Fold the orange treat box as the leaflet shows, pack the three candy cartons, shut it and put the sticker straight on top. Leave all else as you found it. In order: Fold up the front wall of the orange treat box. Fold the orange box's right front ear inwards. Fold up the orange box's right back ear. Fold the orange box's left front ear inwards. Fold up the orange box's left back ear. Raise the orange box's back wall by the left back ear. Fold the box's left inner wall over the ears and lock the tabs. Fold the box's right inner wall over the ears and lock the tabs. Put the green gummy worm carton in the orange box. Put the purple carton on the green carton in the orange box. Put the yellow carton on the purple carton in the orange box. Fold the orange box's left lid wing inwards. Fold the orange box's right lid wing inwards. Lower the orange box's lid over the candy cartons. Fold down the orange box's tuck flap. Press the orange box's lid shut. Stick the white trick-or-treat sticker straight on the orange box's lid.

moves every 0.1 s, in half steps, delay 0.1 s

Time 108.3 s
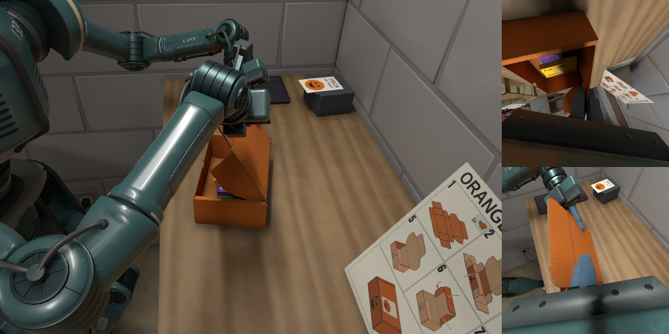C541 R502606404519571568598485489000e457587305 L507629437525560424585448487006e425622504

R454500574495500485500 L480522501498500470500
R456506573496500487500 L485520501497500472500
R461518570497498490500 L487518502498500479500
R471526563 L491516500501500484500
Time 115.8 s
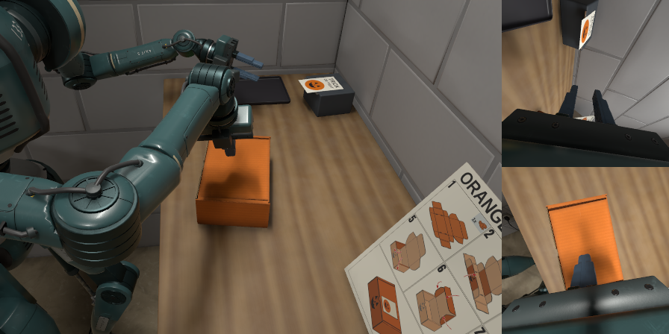C541 R497632412513593533599488495000e462585324 L515628498594521473522402499030e389633497

R545494451486502507500 L563540574491504500500
R542496455486502507500 L561540566491508500500
R533496463487500504500 L562542543493508499500
R524498472490500503500 L558546518494506501500
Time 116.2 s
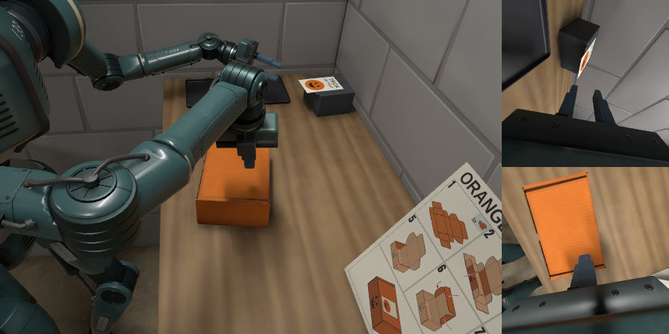C541 R506630401508597523600493495000e462582325 L529636514593519469521402505030e407634498

R513498485 L545538500
L528526493
L513514494
hold
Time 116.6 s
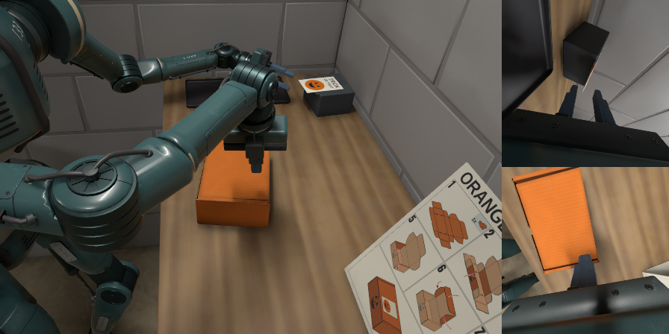C541 R509630398508598520600493495000e462581326 L537644514593519467522403506030e420633495

hold
hold
hold
L513500498
L526502494500502500497
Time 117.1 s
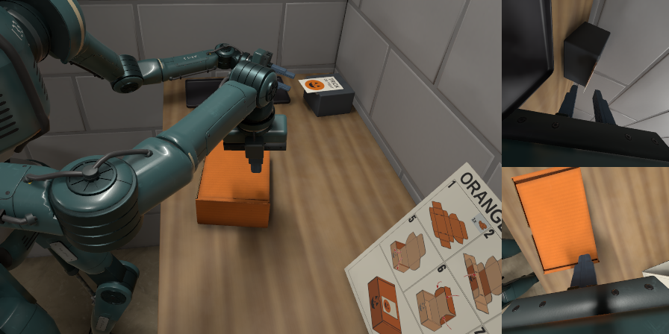C541 R508630398508598520600493495000e462581326 L538644514593519467522403506030e421633495

L536504491
L538504490
L531502491
L523502493500500500473
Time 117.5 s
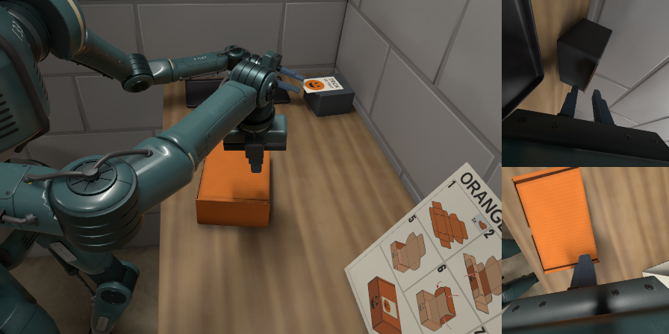C541 R508630398508598520600493495000e462581326 L545644513592519466522403506027e428631494

L512502496
hold
L500500500
hold
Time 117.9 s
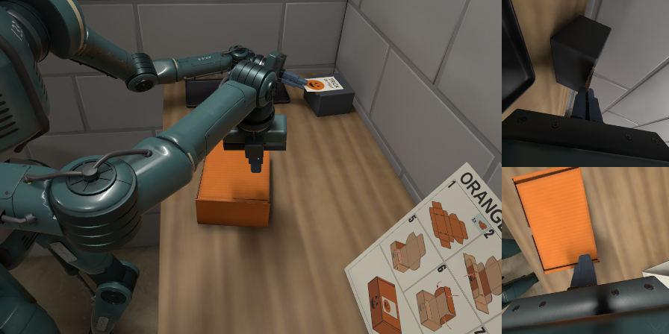C541 R508630398508598520600493495000e462581326 L548643512593518466521402506000e431630493

hold
hold
hold
hold
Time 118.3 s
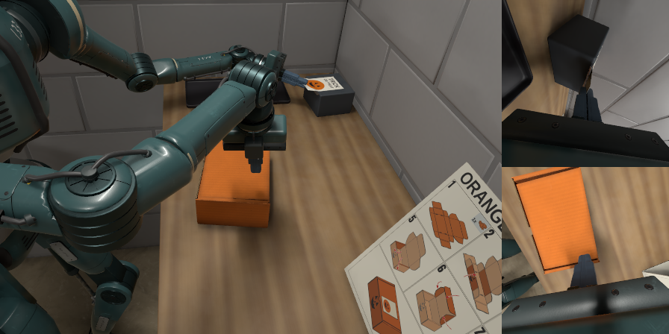C541 R508630398508598520600493495000e462581326 L548643512593517467520402506000e432630493

hold
L497510499
L493494499
L485472496
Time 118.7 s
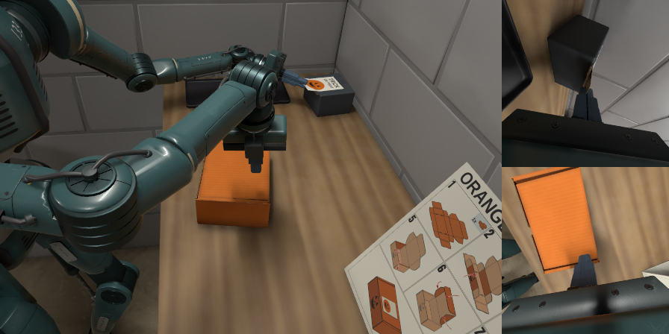C541 R508630398508598520600493495000e462581326 L548643512593517467520402505000e431630493

L466444490e451504522
L454432478501500502500e436502525
L451452451502504504500
L450480426502510504500
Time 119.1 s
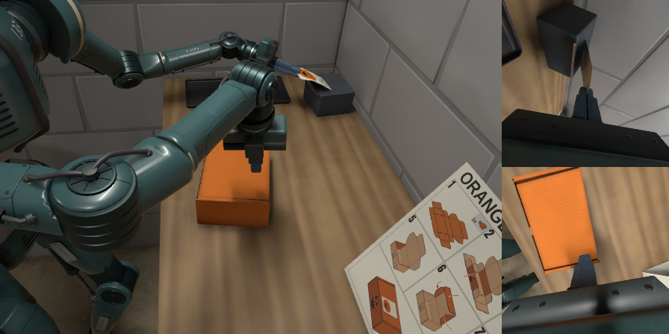C541 R508630398508598520600493495000e462581326 L541633509592519467522403505000e421631497

L449498416503514505500
L451506415505518506500
L454510416506518508500
L451510415504518509500
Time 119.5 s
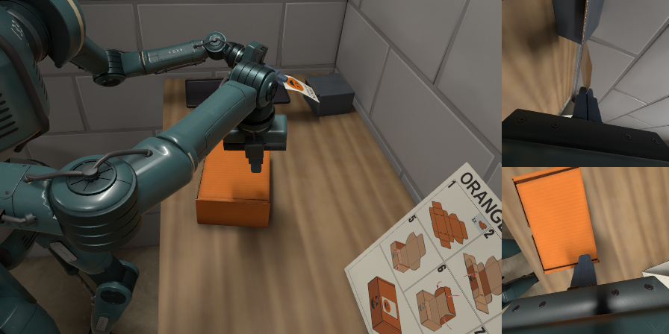C541 R508630398508598520600493495000e462581326 L529632489587525457527404499000e409632500

L450506413504516507500e464504500
L449500411502514504500
L450494409499510503500
R500500500 L449490405497508499500
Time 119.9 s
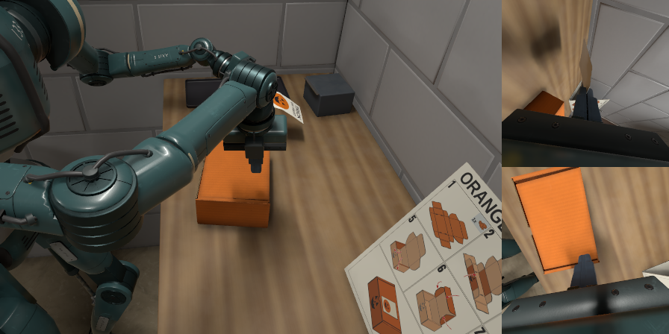C541 R508630398508598520600493495000e462581326 L519633472581530450531405494000e400632500

L449486402496504496500
L449484400493502495500e463526467
L448486399493500495500e465536452
L447490401493502495500e465538444
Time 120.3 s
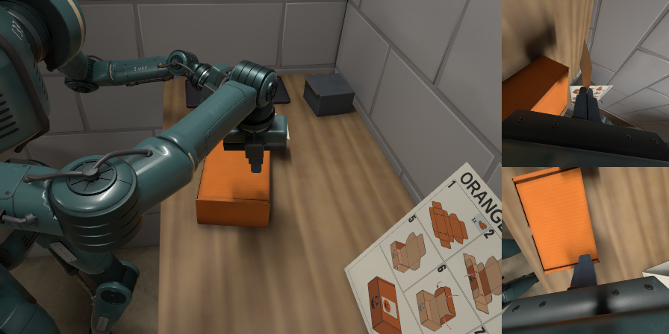C541 R508630398508598520600493495000e462581326 L506630447580526446529404497000e392635496

L447494401496504496500
L449502407497506499500
L453516418497506499500
L459530435500506500500
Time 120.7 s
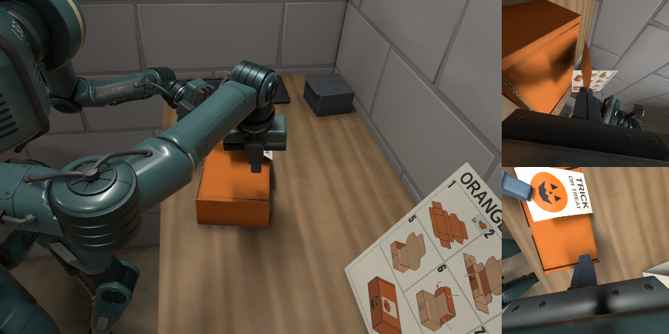C541 R508630398508598520600493495000e462581326 L495629429579522443526404499000e385643483

L470542461
L482548487500502500500
L490544498
L494532501
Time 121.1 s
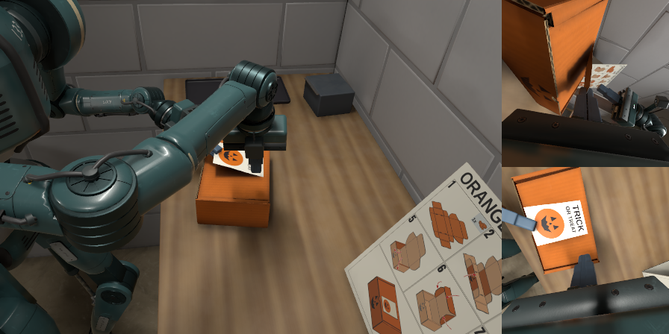C541 R508630398508598520600493495000e462581326 L488639420578522441526403499000e377643478

L498516501
L498506501
hold
L500500500
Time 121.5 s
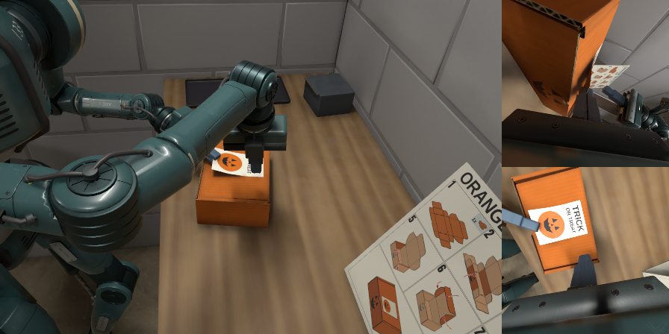C541 R508630398508598520600493495000e462581326 L488642420578522441526403499000e376642480

R499502503
R502506521 L498500501500502500500
R503514547 L497500499500506500500
R502520568
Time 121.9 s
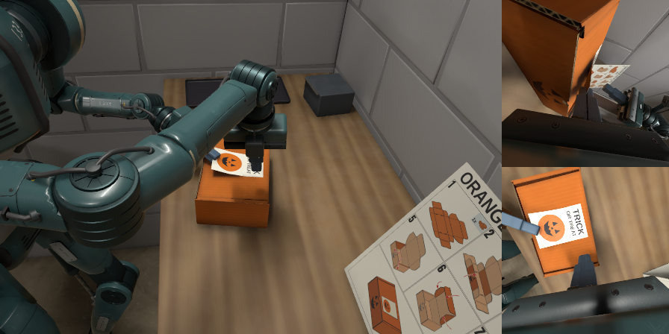C541 R509631402508598520600493495000e462581328 L487642420577522440526403499000e376642480

R503524579
R503530570
R503536556
R501540533
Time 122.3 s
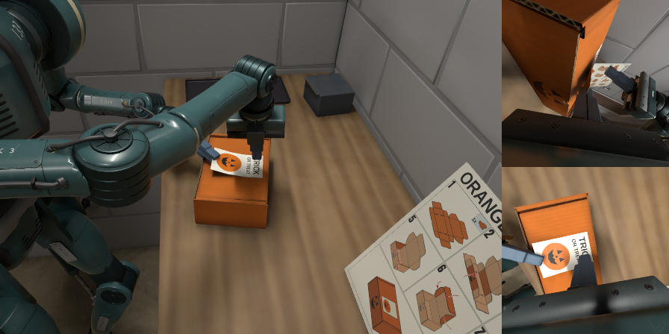C541 R510636416507598520600494495000e461583344 L487642420576522439526404498000e377641482

R499540512
R501534502 L500500500
R500526500
R500514500
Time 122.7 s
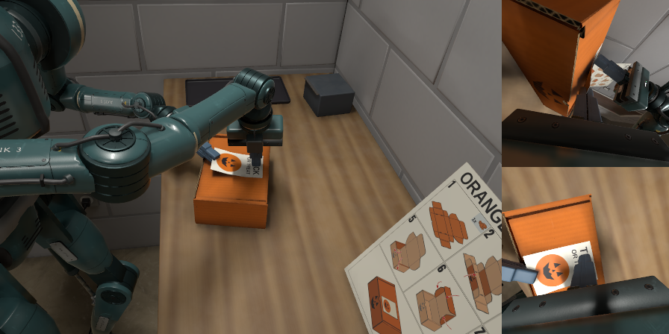C541 R510644420508598520600493495000e459587350 L487642420576522439526403498000e377641482

hold
R500514500
hold
L498498501498500501513
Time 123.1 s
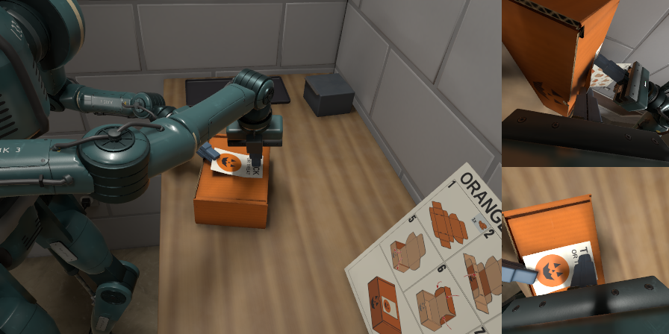C541 R510645420508598520600493495000e459587350 L487642420576522439526403498000e377641482

R500512500 L498494501
L498492501
L498492501
L497496504
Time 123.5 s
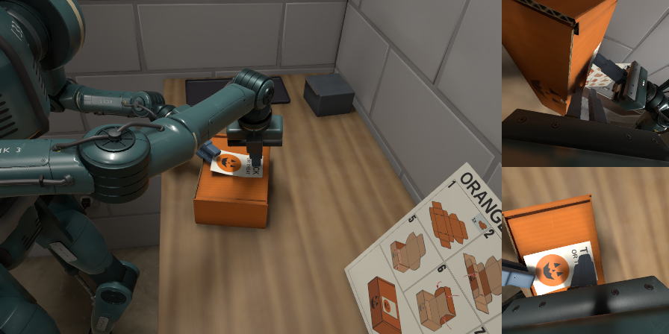C541 R510645420508598520600493495000e459587350 L487640420576522439526403498013e377641482

L483494515
L469488533
L472476556
L483464573
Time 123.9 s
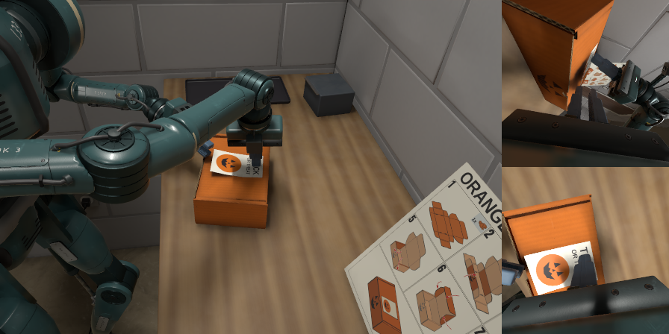C541 R510645420508598520600493495000e459587350 L482638425576522439526404498013e373637487

L493456581e490408583
R500508500 L502454586e489420559
R498496501 L517456588e490454529
R492484502 L528464589499498498504e496490506
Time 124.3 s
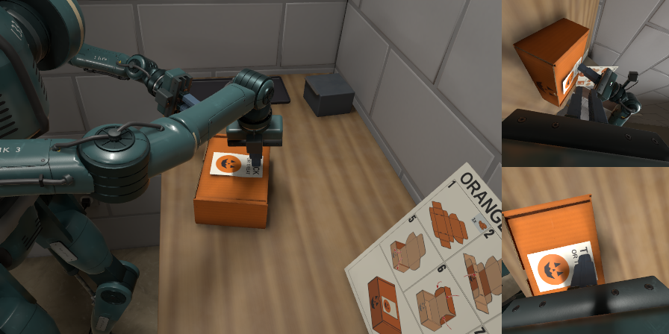C541 R510645420508598520600493495000e459587350 L481629442576522438527404498013e370618503

R468480503 L539474588
R445490501 L549484585
R455512500 L552488577
R476526501 L547492568500500500503
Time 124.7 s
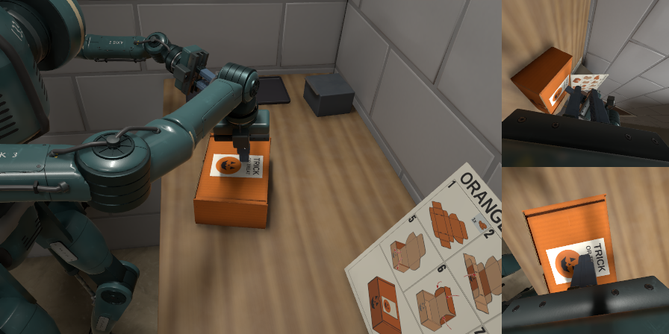C541 R503642420508598520600493495000e461586345 L489624459576522439526404498017e373618505

R491524500 L536496551
R498510501 L523496533
R496498500 L511498517
R489484501
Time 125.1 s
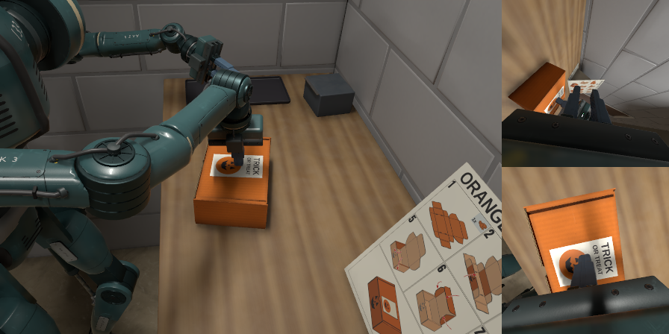C541 R500645421508598520600493495000e461588343 L497622471576522439526404498020e380620507

R463480503
R438490502 L499500498
R449510501
R474522502
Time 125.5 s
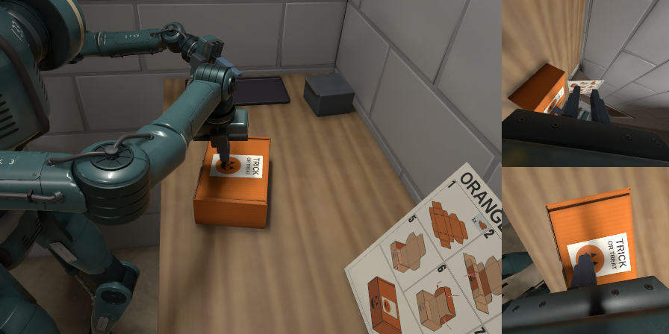C541 R491643421508598520600493495000e461586340 L498622471576522439526404498020e381620507

R492524502
R498516501
R500512500
hold
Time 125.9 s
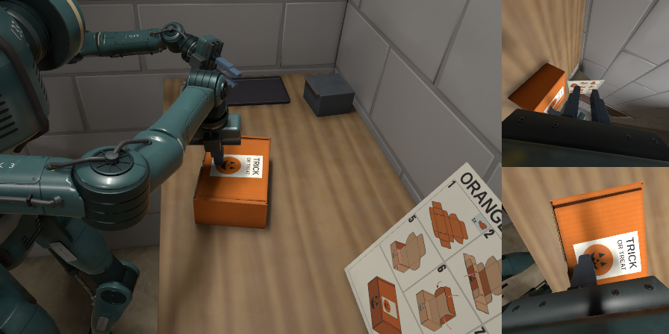C541 R489646421508598520600493495000e461588339 L498622471576522439526404498020e381620507

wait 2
R500500500 L503490510500500500509
R500486500501500502510 L503480519500500500522
R499458498 L502472526
R496432493500500500519 L500470527500500500517
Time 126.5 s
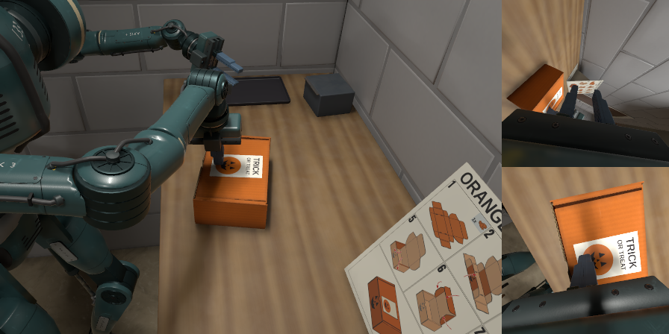C541 R489645421507598520600493495003e461587339 L498620473576522439526404498033e381619507

R487428478 L500472522
R477434458500500500517 L502478517e504488509
R473440444 L503486510e503492505
R471446441500500500515 Le501496502
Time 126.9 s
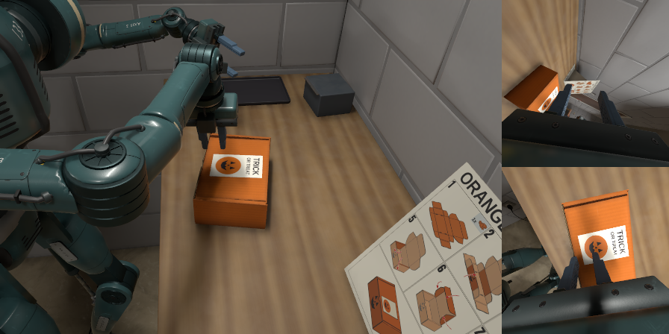C541 R486630416508598521600493495031e462580333 L498614478576522439526404498050e382617509

R472454447
R473460455498500501505
R481472467
R490482480
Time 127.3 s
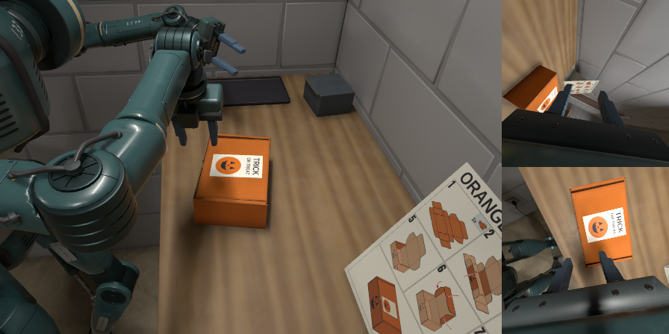C541 R479619404508598520600493495050e461575320 L498613479576522439526404498050e382617509

R495492489
hold
R500500500
hold
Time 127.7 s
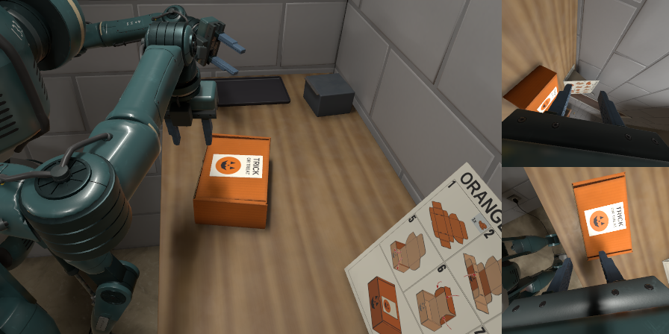C541 R478617402508598520600493495050e461573318 L498613479576522439526404498050e382617509

hold
hold
hold
hold
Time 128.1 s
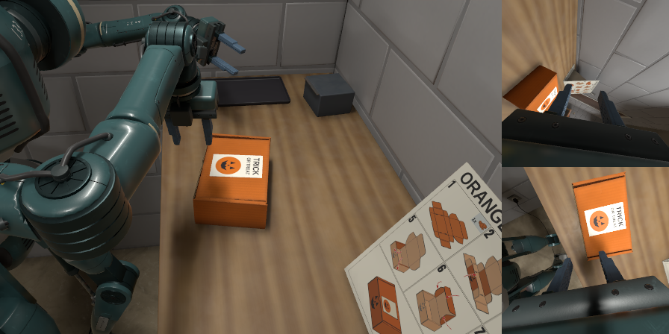C541 R478617402508598520600493495050e461573318 L498613479576522439526404498050e382617509

hold
hold
hold
hold
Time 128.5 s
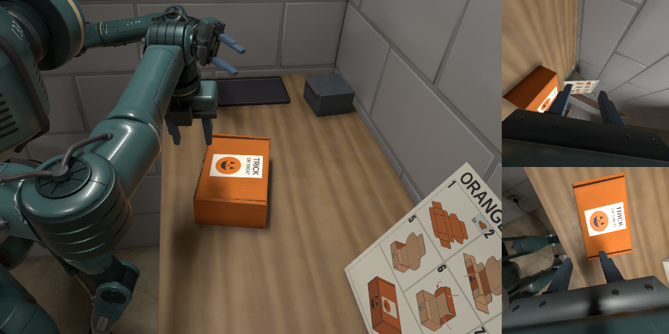C541 R478617402508598520600493495050e461573318 L498613479576522439526404498050e382617509

done
